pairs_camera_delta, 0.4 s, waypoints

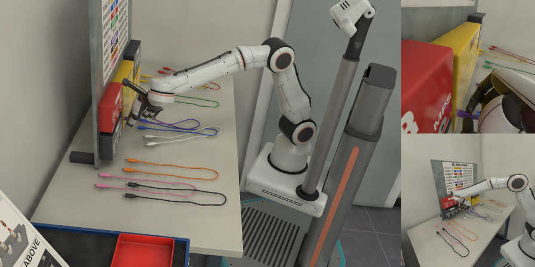R -268 -48 1579, -55 67 50, 10 -54 84, 0, tips 23 51 154, 26 82 157, 9 64 89, -14 61 79, -31 60 72. Base. Camera 918, 11 -83 -55

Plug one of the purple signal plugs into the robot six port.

position x=+24 y=-4 z=-14 rotation rx=+0.0 ry=-0.7 rz=+0.0 grip=+9 thumb thumb_x=+0 thumb_y=-6 thumb_z=+0 index index_x=-1 index_y=+7 index_z=-1 middle middle_x=+0 middle_y=-1 middle_z=+9 ring ring_x=+0 ring_y=-4 ring_z=+7 little little_x=+1 little_y=-3 little_z=+7 | base forward=+0 left=+0 turn_left=+0.0
